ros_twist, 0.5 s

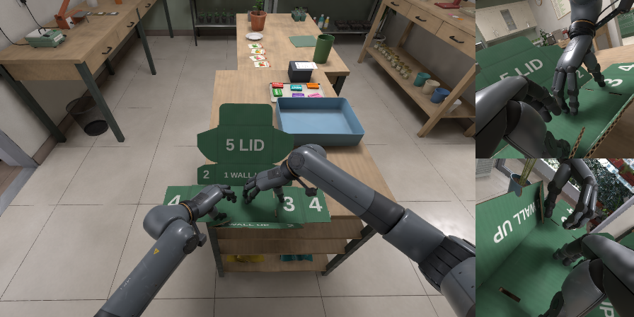R 511 -89 796, -2 4 -100, 2 100 4, 96, tips 17 -13 122, 29 105 124, 6 108 125, -18 107 121. L 462 33 827, 18 -43 -88, -83 41 -37, 37, tips 16 -21 124, 26 -74 125, 6 -75 124, -15 -75 121. Base. Head 0 49. Camera 124 0 1438, 66 0 -75, 0 -100 0

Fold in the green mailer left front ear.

right_twist: {linear: {x: 0.000, y: 0.000, z: 0.000}, angular: {x: 0.00, y: 0.00, z: 0.00}}
right_gripper: {position: 0.088}
right_thumb: {thumb_x: 0.000, thumb_y: 0.000, thumb_z: 0.000}
right_index: {index_x: 0.000, index_y: 0.000, index_z: 0.000}
right_middle: {middle_x: 0.000, middle_y: -0.001, middle_z: -0.003}
right_ring: {ring_x: 0.000, ring_y: 0.000, ring_z: 0.000}
left_twist: {linear: {x: 0.074, y: 0.107, z: 0.053}, angular: {x: 0.00, y: 0.00, z: 0.00}}
left_gripper: {position: 0.050}
left_thumb: {thumb_x: 0.001, thumb_y: 0.012, thumb_z: -0.002}
left_index: {index_x: 0.001, index_y: -0.009, index_z: 0.000}
left_middle: {middle_x: 0.000, middle_y: -0.008, middle_z: 0.000}
left_ring: {ring_x: -0.001, ring_y: -0.008, ring_z: 0.000}
cmd_vel: {linear: {x: 0.000, y: 0.000}, angular: {z: 0.000}}
head: {pan: 0.00, tilt: 0.00}
